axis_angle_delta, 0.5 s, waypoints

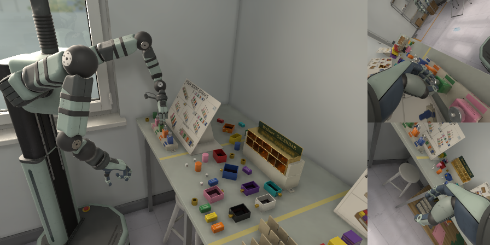R 384 -239 100, 0 -1 -100, 74 68 -1, 48, tips 13 9 105, 20 69 105, 6 70 105, -8 33 55. L 430 292 80, 0 -1 -100, -40 92 0, 12, tips 12 -26 104, 21 -53 106, 5 -49 104, -8 -35 48. Base. Camera 710 -904 708, -11 88 -46, 99 14 2

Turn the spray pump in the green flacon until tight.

right position: 0.0 -0.1 0.0; gripper: 4.8; thumb: 0.0 0.0 0.0; index: 0.0 -0.1 0.0; middle: 0.0 0.0 0.0; ring: 0.0 0.0 0.0
left position: 0.0 -0.1 -0.1; rotation: 0.00 -0.01 -1.00 46.1; gripper: 0.0; thumb: 0.1 -1.0 -0.3; index: -0.2 0.8 -0.2; middle: 0.0 0.3 -0.1; ring: 0.0 -0.1 -0.1
base: 0.0 0.0 0.0
